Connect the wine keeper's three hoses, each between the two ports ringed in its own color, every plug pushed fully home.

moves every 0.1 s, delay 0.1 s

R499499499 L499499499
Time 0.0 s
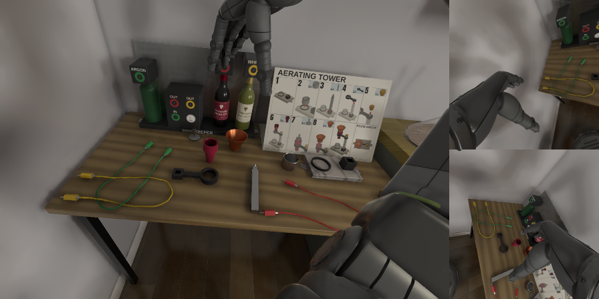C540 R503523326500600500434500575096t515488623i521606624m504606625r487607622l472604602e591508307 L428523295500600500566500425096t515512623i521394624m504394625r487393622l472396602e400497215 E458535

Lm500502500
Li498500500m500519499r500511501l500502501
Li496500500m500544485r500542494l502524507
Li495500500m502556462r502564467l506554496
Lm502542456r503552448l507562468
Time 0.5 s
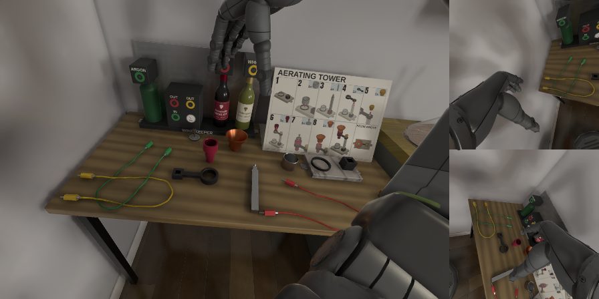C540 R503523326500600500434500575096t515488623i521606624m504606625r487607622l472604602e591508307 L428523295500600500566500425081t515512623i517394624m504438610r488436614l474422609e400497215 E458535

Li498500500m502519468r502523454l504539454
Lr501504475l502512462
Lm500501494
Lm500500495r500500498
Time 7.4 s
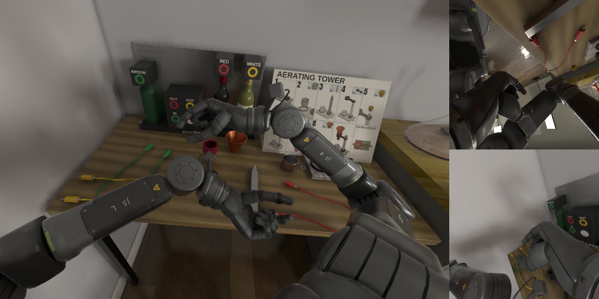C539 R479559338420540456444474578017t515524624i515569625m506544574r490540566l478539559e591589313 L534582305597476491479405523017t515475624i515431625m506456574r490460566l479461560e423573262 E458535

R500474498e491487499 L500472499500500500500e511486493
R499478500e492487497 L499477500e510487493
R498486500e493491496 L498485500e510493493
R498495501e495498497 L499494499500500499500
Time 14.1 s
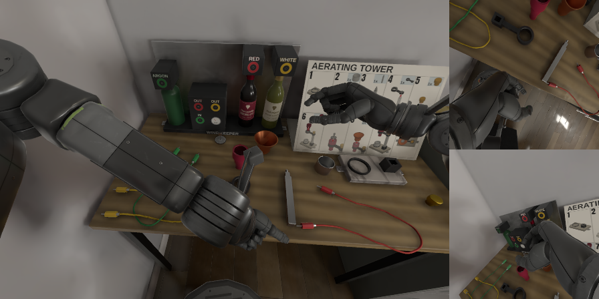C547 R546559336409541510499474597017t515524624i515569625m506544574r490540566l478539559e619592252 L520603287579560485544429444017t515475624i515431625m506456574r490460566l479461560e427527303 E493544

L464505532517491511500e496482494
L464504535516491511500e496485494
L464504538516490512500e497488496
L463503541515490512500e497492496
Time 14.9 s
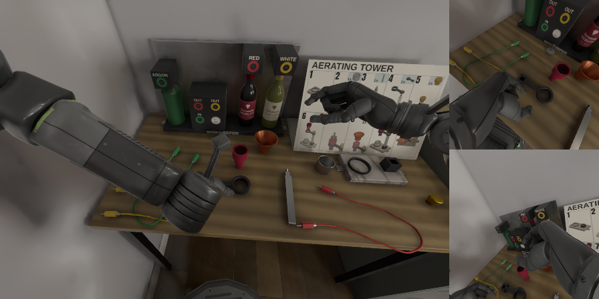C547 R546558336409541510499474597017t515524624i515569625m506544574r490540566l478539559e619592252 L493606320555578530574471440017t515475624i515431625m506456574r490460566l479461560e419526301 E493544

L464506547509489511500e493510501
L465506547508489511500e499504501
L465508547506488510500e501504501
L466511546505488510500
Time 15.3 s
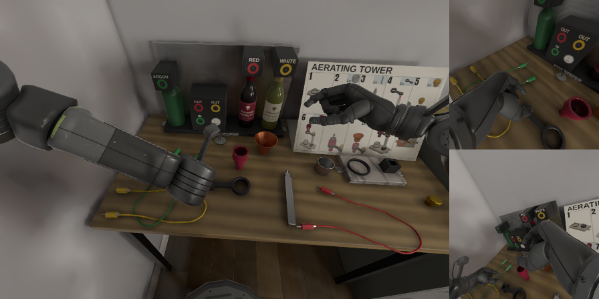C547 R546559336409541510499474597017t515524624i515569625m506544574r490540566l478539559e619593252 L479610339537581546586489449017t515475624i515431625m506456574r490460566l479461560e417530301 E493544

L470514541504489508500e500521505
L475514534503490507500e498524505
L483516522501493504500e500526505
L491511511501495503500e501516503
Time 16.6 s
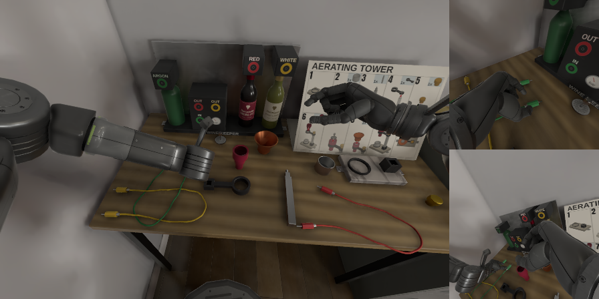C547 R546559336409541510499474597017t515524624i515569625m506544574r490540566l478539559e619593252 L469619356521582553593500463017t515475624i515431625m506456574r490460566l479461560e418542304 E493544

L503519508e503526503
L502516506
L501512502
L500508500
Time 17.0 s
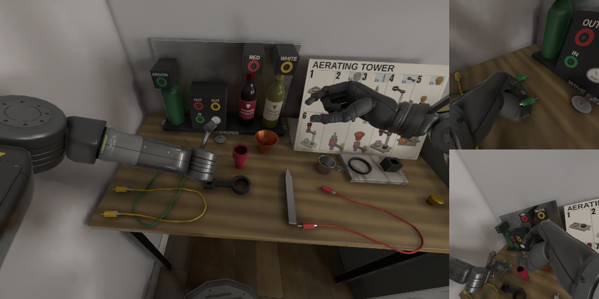C547 R546558336409541510499474597017t515524624i515569625m506544574r490540566l478539559e619592252 L470625358521582553593500463017t515475624i515431625m506456574r490460566l479461560e419549304 E493544

L499504499
hold
L499501499
Lt499501500
hold
Lt499496500i499504500
Li500504500
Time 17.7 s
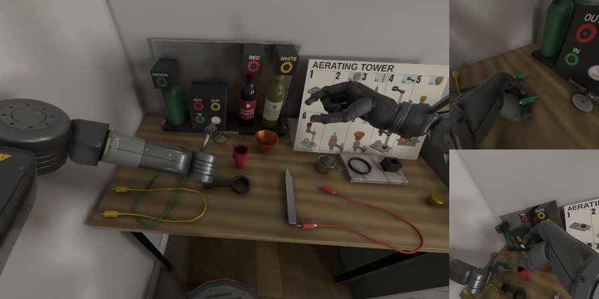C547 R546558336409541510499474597017t515524624i515569625m506544574r490540566l478539559e619592252 L470626358521582553593500463017t516475624i515431625m506456574r490460566l479461560e419550304 E493544

Li500504500
Lt499496500i500505500
Lt499496500i500504500
Lt499496500i500505500
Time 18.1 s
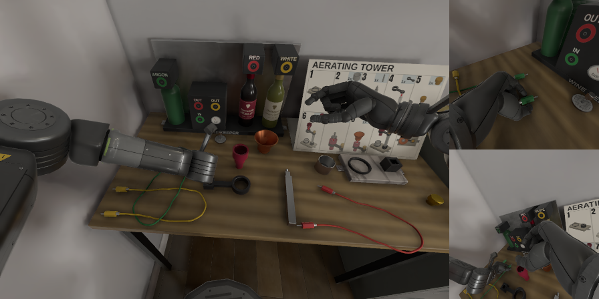C547 R546558336409541510499474597017t515524624i515569625m506544574r490540566l478539559e619592252 L470626358521582553593500463011t516472624i515435625m506456574r490460566l479461560e419550304 E493544

Lt499495500i500505500
Lt499495500i501505500
Lt499495500i501506500
Lt499496499i501504499
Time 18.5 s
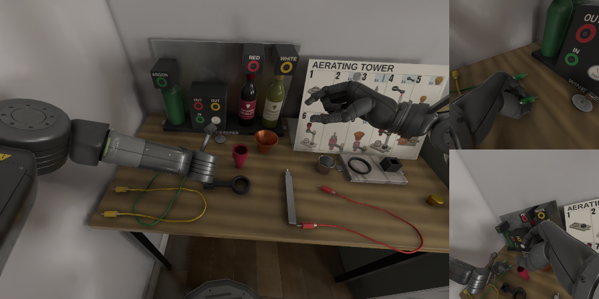C547 R546558336409541510499474597017t515524624i515569625m506544574r490540566l478539559e619592252 L470626358521582553593500463005t516468625i516440626m506456574r490460566l479461560e419550304 E493544

Lt499490496i501510496m500500498r500500498l500500498
Lt500483494i502516494m500500497r500500497
Lt501481493i503517493m500500497l501500497
L499501499m500500497r500500497
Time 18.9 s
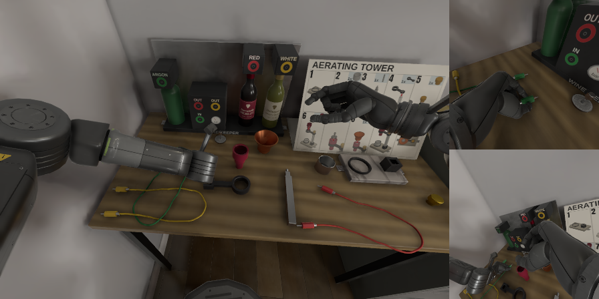C547 R546558336409541510499474597017t515524624i515569625m506544574r490540566l478539559e619592252 L470626358521582553593500463004t516468624i516442625m506456572r490460564l478460558e419550304 E493544

Lm500500497r500500497l501499498
Lm500500497l500500498
L499501500t500482494m500500497r500500497l500500498
hold
Lm500500497r500499497l500499498
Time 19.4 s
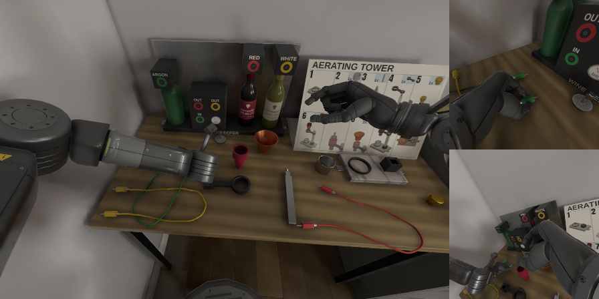C547 R546558336409541510499474597017t515524624i515569625m506544574r490540566l478539559e619592252 L470626358521582553593500463003t517467624i517442625m506456568r490460560l479460555e419550304 E493544

hold
Lm500500497r500499498l500499498
hold
L499496499
L500490499m500499498r499499499l500499499
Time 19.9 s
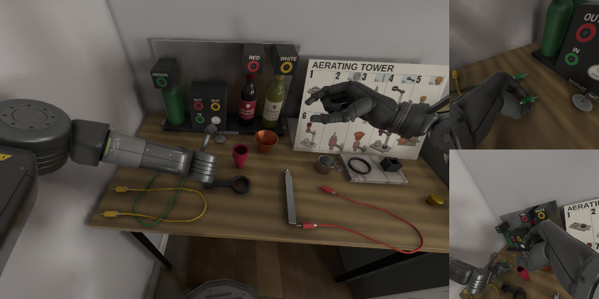C547 R546558336409541510499474597017t515524624i515569625m506544574r490540566l478539559e619592252 L470626358521582553593500463003t516467624i517442625m506456564r490459557l478459552e419550304 E493544

L503479498501499499500t501484495i502514495
L508471495502498498500t501490497i500509497l500499499
L518463491504494495500t502491498i500507498r500499499
L528460486505491492500
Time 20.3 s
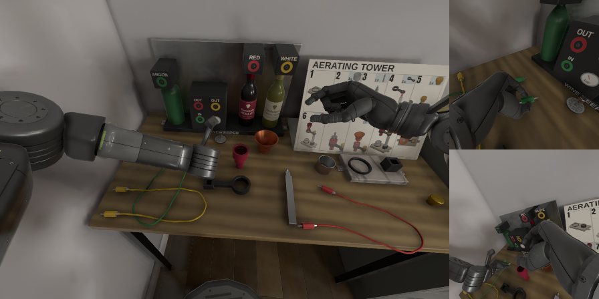C547 R546558336409541510499474597017t515524624i515569625m506544574r490540566l478539559e619592252 L473617357522580555594498466004t516467624i516441625m506455562r490458556l478458551e420545304 E493544

L538460483506489490500m500500501r500499500
L543464480506489490500
L546468480505490492500t501490497i501510497
L545471482504491494500t501492497i501508497e542501504
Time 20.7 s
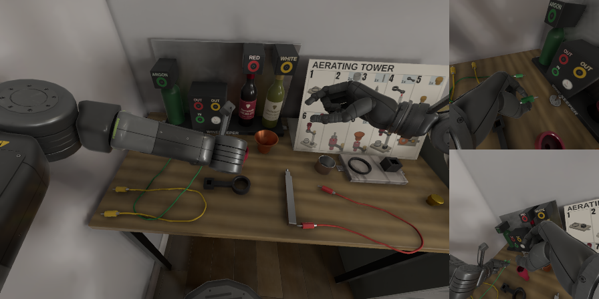C547 R546558336409541510499474597017t515524624i515569625m506544574r490540566l478539559e619592252 L489603350523573564597488479004t516467625i516441626m506455563r490457556l478458551e431542306 E493544

L534479492502492497500e534511503
L516489505501493498500e519518502
L490502520499494500500i501508498
L469513528498495501500
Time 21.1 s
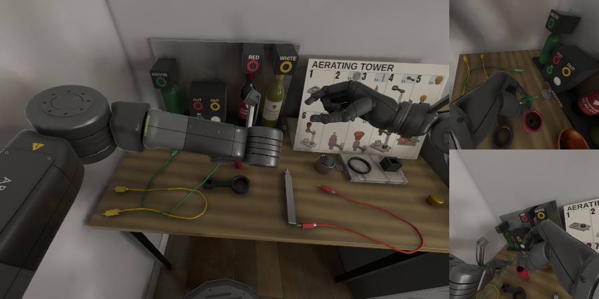C547 R545558336409541510499474597017t515524624i515569625m506544574r490540566l478539559e619592252 L497597351519572567598486488005t516467624i516441625m506455563r490457556l478458551e439547307 E493544

L457520534496496504500
L457521535495497505500
L459519538494499507500
L463517539493499508500t502490498i502510497
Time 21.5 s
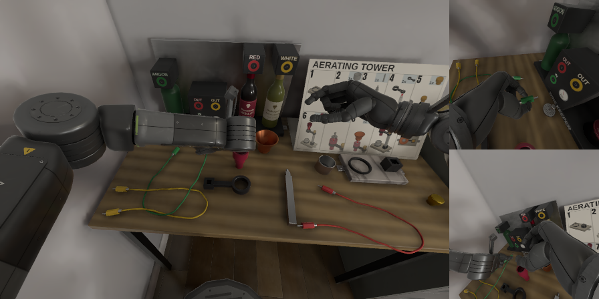C547 R546558336409541510499474597017t515524624i515569625m506544574r490540566l478539559e619592252 L481606365511577563599492493004t516467624i516440626m506455563r490457556l478458551e432549306 E493544

L472513539493500508500t502488497i502512496
L481509536495500506500t502487496i502514495
L490504527t502485495i502516494m500500499
L495500517499500501500t502483494i503517493
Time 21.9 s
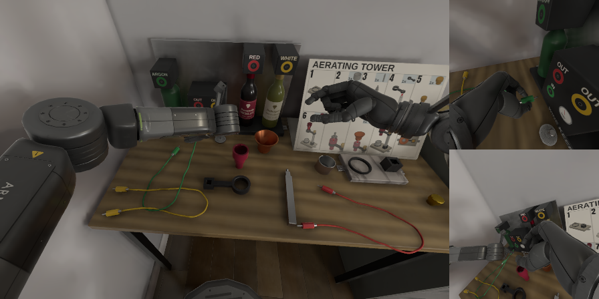C547 R546558336409541510499475597017t515524624i515569625m506544574r490540566l478539559e619592251 L472610378504582557600499494004t516467624i516441626m506455563r490457556l478458551e435551306 E493544

L499499507i503518493
Lt502488497i502512496r500500499
L500499499t501493498i501508498
hold
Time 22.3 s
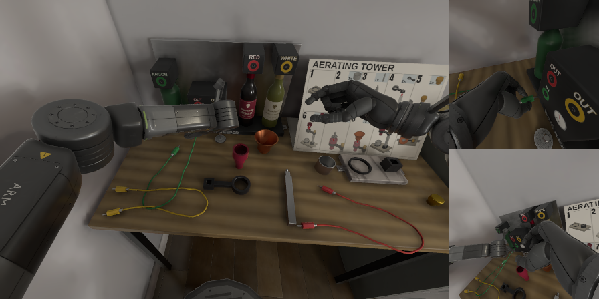C547 R546558336409541510499474597017t515524624i515569625m506544574r490540566l478539559e619592252 L472611381504582557600500494004t517467624i516441626m506455562r490457556l478458551e436551306 E493544

Lt501492498m500500501
L499498501500500500500
L500498505498499500500e508505500
L501498508497499500500e511509500
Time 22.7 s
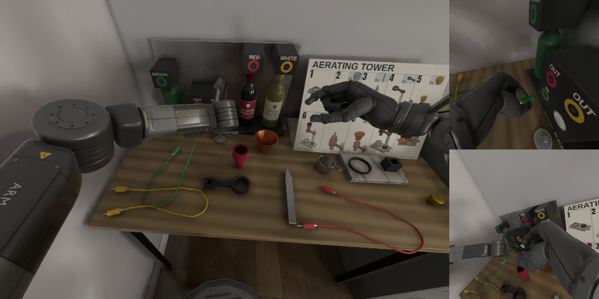C547 R546558336409541510499474597017t515524624i515569625m506544574r490540566l478539559e619592252 L472610382504582556600500494004t517467625i516441626m506455563r490457556l478458551e437552307 E493544

L501499509497499500500e512510500
L500498509e510508500
L500498508e509507500
L500498506500500500500e507507499
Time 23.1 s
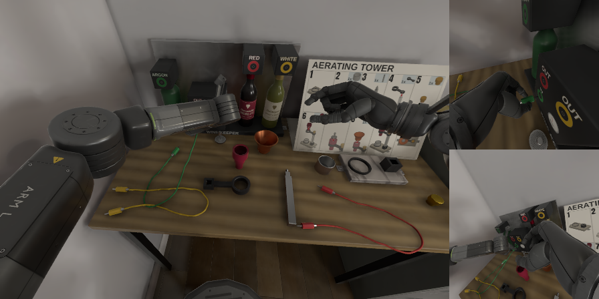C547 R546558336409541510499474597017t515524624i515569625m506544574r490540566l478539559e619592251 L473611385503584554600500495004t517467625i516441626m506455563r490457556l478458551e440555306 E493544

L500499504e507507500
L499499503e505506500
hold
hold
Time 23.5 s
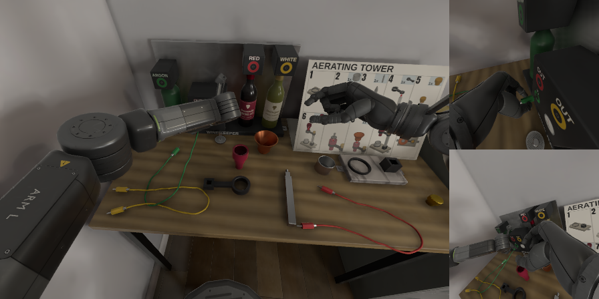C547 R546558336409541510499474597017t515524624i515569625m506544574r490540566l478539559e619592252 L473611387503584554600500495004t516467624i516441626m506455563r490457556l478458551e442558306 E493544

Lt501490497i501510496
Lt501488497i502512496
L499499500t502485495i503515494
L500499503t502482494i503518493
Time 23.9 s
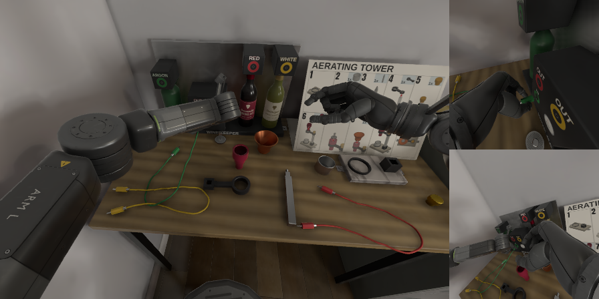C547 R546558336409541510499474597017t515524624i515569625m506544574r490540566l478539559e619592252 L473611387503584554600500495004t516467624i516441625m506455563r490457556l478458551e442558306 E493544

L500499506t503480493i504520492
L500499508m500500499e509507499
L500499508e509508499
L501499507i501521491
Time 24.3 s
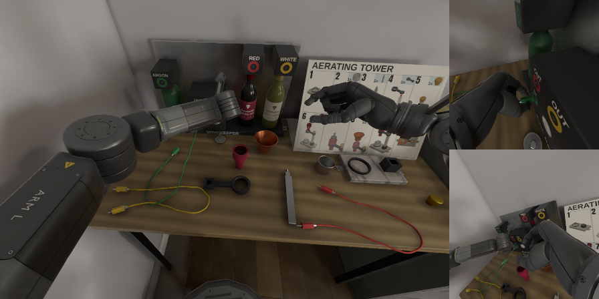C547 R546558336409541510499474597017t515524624i515569625m506544574r490540566l478539559e619592252 L473611389503585553600500496003t515466624i519441626m507455563r490457556l478458551e444559307 E493544

L502499507
hold
Lt507481493
hold
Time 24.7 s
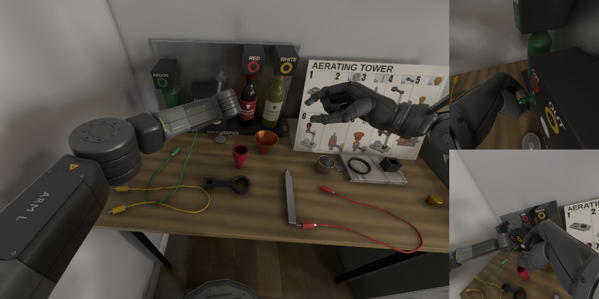C547 R546558336409541510499474597017t515524624i515569625m506544574r490540566l478539559e619592252 L473610390502584554600500496003t514466624i516441625m507455562r490457556l478458551e445560307 E493544

hold
hold
L500499502t503490497i501511496
L500500500502501499500t499500500i500501500
L499500498508500496500t500501500i500499500
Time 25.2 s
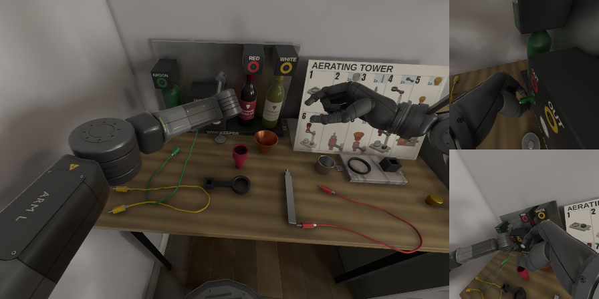C547 R546558336409541510499474597017t515524624i515569625m506544574r490540566l478539559e619592252 L473610390503584554600500495003t515466624i516440625m507455562r490457556l478458551e444560307 E493544

L498502495514499493500t500502500i500499500
L498503491518499491500t500502500i500499500
L497504487520499490500t500503500i500498500
L497505484520499490500t500503500i500497500
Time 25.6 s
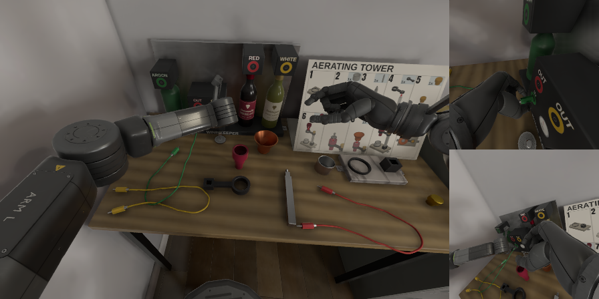C547 R546558336409541510499475597017t515524624i515569625m506544574r490540566l478539559e619592251 L473611388509573568600492495007t515468624i516438626m507455562r490457556l478458551e433562305 E493544

L497505483520499490500e475505496
L498505486517499491500m500500502r500501502l500500502e483503497
L498503490513499493500t501497500i500504500m500501512r500503511l501503509
L499502494t500495500i500506500
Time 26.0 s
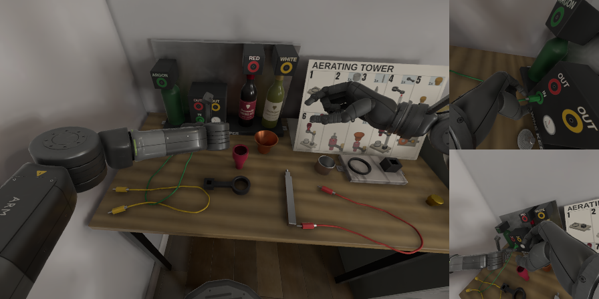C547 R546558336409541510499474597017t515524624i515569625m506544574r490540566l478539559e619592252 L473612384516552584598481493011t514471624i516435626m507455563r490458557l478458552e426564304 E493544

L498500496i500507500
Lt500496500i501507500
Lt500496500i501507500
Lt500496500i501507499
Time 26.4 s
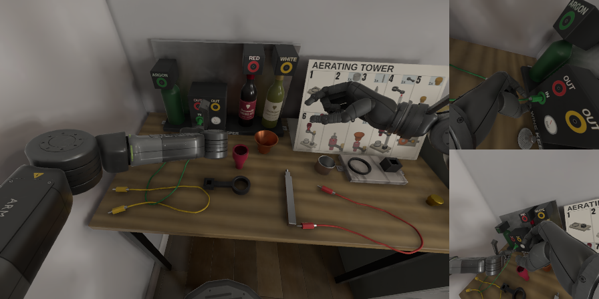C547 R546558336409541510499474597017t515524624i515569625m506544574r490540566l478539559e619592252 L472613382517549585598479493001t515465624i516443626m507456574r490460566l479461560e425565304 E493544

Lt500496500i501507499
Li500502499
Lt501494498i501508497m500500499r500500499l500500499
Lt501488496i502514495m500500497r500500497l500500497
Lt502484494i503519493l501500497
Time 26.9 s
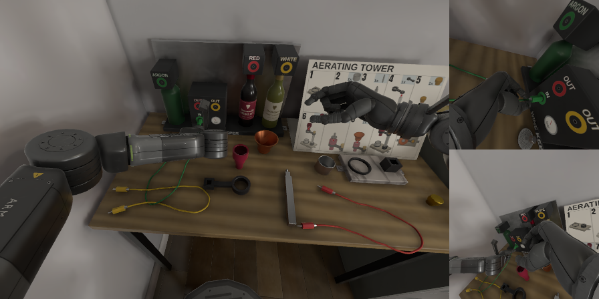C547 R546558336409541510499474597017t515524624i515569625m506544574r490540566l478539559e619592252 L472613382516549585598479493000t515462624i516447626m507456574r490460566l479461559e425565304 E493544

Lm500500497r500500497
Lt501490497i501512496m500500497r500500497l501499497
L500496501t501488496i498514495m500500497
L500495503501500500500t500485495i498516493m500500497r500500497
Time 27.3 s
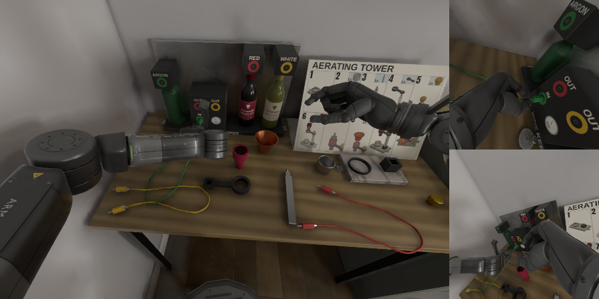C547 R546558336409541510499474597017t515524624i515569625m506544574r490540566l478539559e619592252 L472613382516549585598479493000t515462624i519449626m507456570r490460562l479460556e425565304 E493544

L500495503t502484494i502518493m500500497r500500497l500500498
L500495505t503482493i501520491m500500497l500500498
L501495508t503480492i500522490m500500497r500499497l500500498
L501496509t504479492i504522490m500500497l500499498
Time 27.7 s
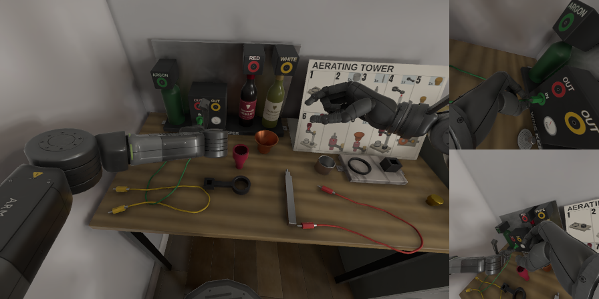C547 R546558336409541510499474597017t515524624i515569625m506544574r490540566l478539559e619592252 L472612383516549585598479493000t513461624i517449625m507456566r490460559l479460553e426564305 E493544

L501496511
L501497513m500499498r500499499
L501497513l500499499
L500497513
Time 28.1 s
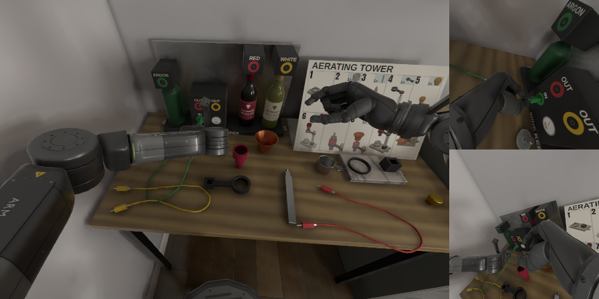C547 R546558336409541510499474597017t515524624i515569625m506544574r490540566l478539559e619592253 L473612385516550585598480494000t510459623i517449626m507455563r490459557l479459551e427564305 E493544

Lr499499499
hold
hold
L501497508
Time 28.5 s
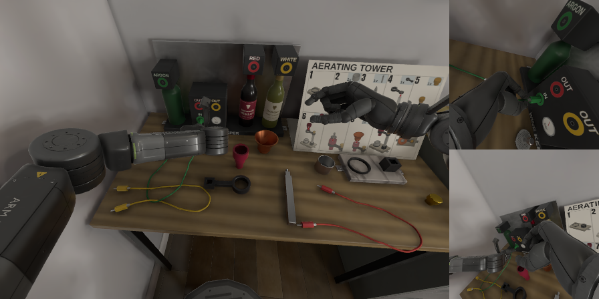C547 R546558336409541510499474597017t515524624i515569625m506544574r490540566l478539559e619592253 L472612385516550585598480494000t510459623i517449626m507455563r490458556l478458551e427564306 E493544

L500497504t507482493i504522490r500499500
L500497502t506490496i502513494m500501503r500500501l500501501
L500497500t506505500i500496499m500502507r500501506l501501503
Lt505516502i499484500m500501507r501503506l501502507
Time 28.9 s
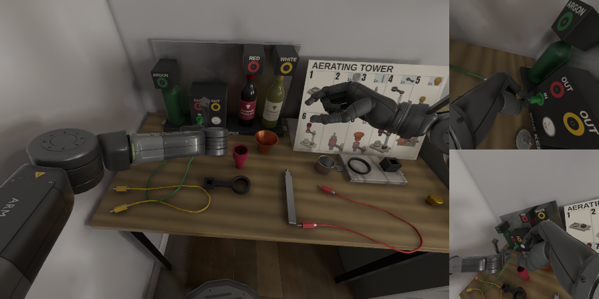C547 R546558336409541510499474597017t515524624i515569625m506544574r490540566l478539559e619592252 L472612384516549585598479493000t510459623i516448626m507456564r490458557l478459551e426564305 E493544

L499497500t505517502i499483500m500500506r500501508l500502505
L498497499t504516501i499483500m500499504l500501503
L498498496t501506500i499493500l500500502
L498496493t500501500i500499500m500500502
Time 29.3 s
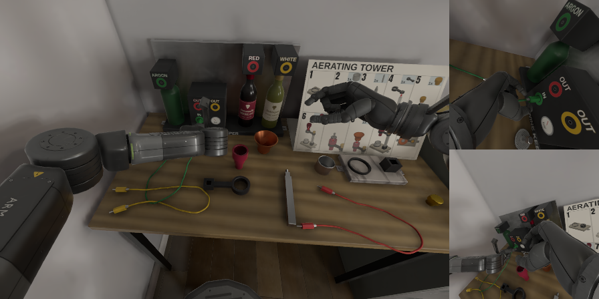C547 R546558336409541510499475597017t515524624i515569625m506544574r490540566l478539559e619592252 L472611384516549586598479493019t516477624i516430625m507456572r490460565l478461557e425564304 E493544

L498493489t499498500r500500501
L497488485499499502500i500501500m500500501l500500501e495487501
L496483481499499504500m500500501e497479502
L495476479498498509500e500474503
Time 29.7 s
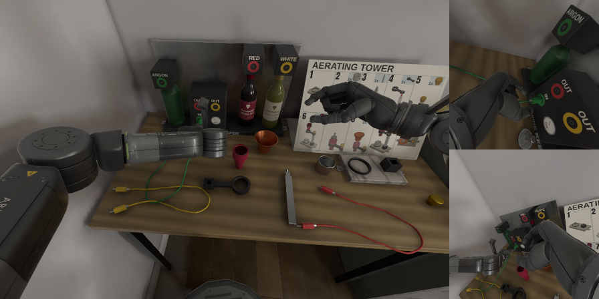C547 R546558336409541510499474597017t515524624i515569625m506544574r490540566l478539559e619592252 L471609379515550585598481494018t515476624i516430625m507456573r490460566l478460559e423560304 E493544

L494471479497498513500e505469503
L495468483495497517500e514464504
L495467488495496519500e521460503
L497469491494495520500e526464502
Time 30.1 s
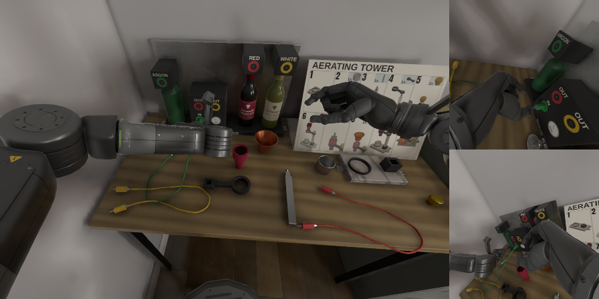C547 R546558336409541510499474597017t515524624i515569625m506544574r490540566l478539559e619592252 L469598373504555583600498497017t515476624i515430625m507456574r490460566l478460559e427547306 E493544

L497469494494494520500e527472501
L499469495494493519500e526479500
L499468495494493519500e525486500
L501467495493492518500e528482498
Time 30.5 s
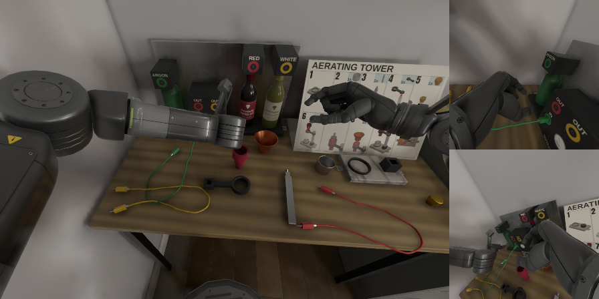C547 R546558336409541510499475597017t515524624i515569625m506544574r490540566l478539559e619592252 L468587370482559578597524504017t515476624i515430625m507456574r490460566l478460559e436537306 E493544

Re500501499 L501466494493492518500e536470494
L503464493492491518500e544460488
L503459491492491517500e544457483
R496499498498499500500 L504455490490490516500e542462480
